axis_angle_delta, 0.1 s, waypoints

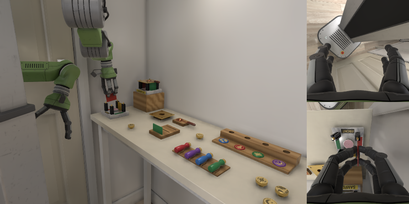R 521 -4 111, 8 -5 -100, 53 85 0, 0, tips 18 -6 146, 18 7 146, -18 6 146, -18 -6 146. L 115 31 50, -53 2 -85, -65 64 41, 126, tips 18 74 147, 18 -74 147, -18 -74 147, -18 74 147. Base. Camera -425 -572 370, 91 31 -27, 32 -95 1

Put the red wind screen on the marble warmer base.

right position: -0.1 0.0 -0.6; rotation: -0.13 -0.28 -0.95 0.8; thumb: 0.0 2.5 -1.5; index: 0.0 -3.6 -2.5; middle: 0.0 -3.3 -2.2; ring: 0.0 3.1 -2.0
left position: 0.0 0.0 0.0; rotation: -0.69 -0.72 -0.10 0.1
base: 0.0 -0.1 0.0
